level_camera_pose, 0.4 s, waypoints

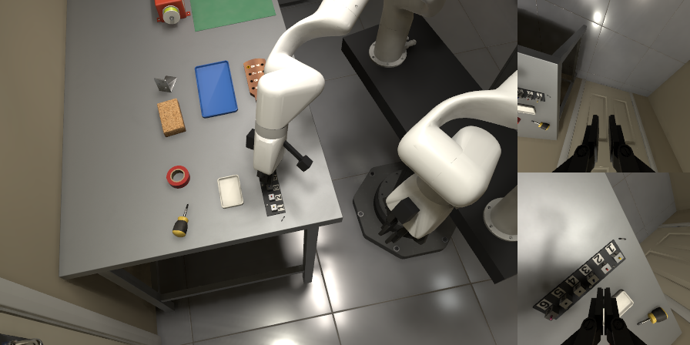R -59 961 481, -13 94 -31, -40 -34 -85, 2. L 207 858 289, -36 91 -22, 52 0 -85, 13. Camera 1042, -7 89 45, 100 8 0
R485740370487594469460466415002 L552715322464591478552500415013

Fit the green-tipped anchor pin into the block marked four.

R488742374474594480482475405000 L552714322
